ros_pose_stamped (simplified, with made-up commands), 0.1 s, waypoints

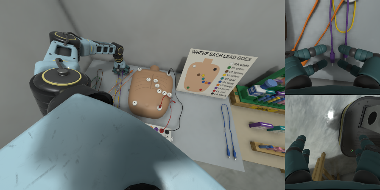R -52 -290 510, -5 0 -100, -5 100 0, 112, tips 19 -66 131, 19 66 131, -19 66 131, -19 -66 131. L 406 521 796, -6 -4 -100, -62 78 1, 20, tips 19 18 109, 19 -18 109, -19 -18 109, -19 18 109. Base. Head 40 62. Camera 100 43 1438, 36 30 -88, 64 -77 0
right_pose: {position: {x: -0.0519, y: -0.2899, z: 0.5103}, orientation: {x: 0.027, y: -0.999, z: 0.000, w: 0.024}}
right_gripper: {position: 0.1117}
right_thumb: {thumb_x: 0.0186, thumb_y: -0.0660, thumb_z: 0.1311}
right_index: {index_x: 0.0186, index_y: 0.0659, index_z: 0.1311}
right_middle: {middle_x: -0.0186, middle_y: 0.0658, middle_z: 0.1312}
right_ring: {ring_x: -0.0186, ring_y: -0.0659, ring_z: 0.1311}
left_pose: {position: {x: 0.4057, y: 0.5212, z: 0.7960}, orientation: {x: 0.330, y: -0.943, z: 0.007, w: 0.034}}
left_gripper: {position: 0.0200}
left_thumb: {thumb_x: 0.0186, thumb_y: 0.0180, thumb_z: 0.1089}
left_index: {index_x: 0.0186, index_y: -0.0182, index_z: 0.1089}
left_middle: {middle_x: -0.0186, middle_y: -0.0183, middle_z: 0.1091}
left_ring: {ring_x: -0.0186, ring_y: 0.0185, ring_z: 0.1090}
base: {forward: 0.0000, left: 0.0000, turn_left: 0.000}
head: {pan: 0.699, tilt: 1.082}

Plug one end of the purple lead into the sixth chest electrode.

right_pose: {position: {x: -0.0519, y: -0.2903, z: 0.5101}, orientation: {x: 0.028, y: -0.999, z: -0.004, w: 0.026}}
right_thumb: {thumb_x: 0.0186, thumb_y: -0.0658, thumb_z: 0.1312}
right_index: {index_x: 0.0186, index_y: 0.0657, index_z: 0.1312}
right_middle: {middle_x: -0.0186, middle_y: 0.0657, middle_z: 0.1312}
right_ring: {ring_x: -0.0186, ring_y: -0.0657, ring_z: 0.1312}
left_pose: {position: {x: 0.4065, y: 0.5205, z: 0.7992}, orientation: {x: 0.330, y: -0.944, z: 0.004, w: 0.010}}
left_gripper: {position: 0.0206}
left_thumb: {thumb_x: 0.0186, thumb_y: 0.0182, thumb_z: 0.1089}
left_index: {index_x: 0.0186, index_y: -0.0183, index_z: 0.1088}
left_middle: {middle_x: -0.0186, middle_y: -0.0191, middle_z: 0.1088}
left_ring: {ring_x: -0.0186, ring_y: 0.0181, ring_z: 0.1090}
base: {forward: 0.0001, left: 0.0006, turn_left: 0.000}
head: {pan: 0.693, tilt: 1.082}
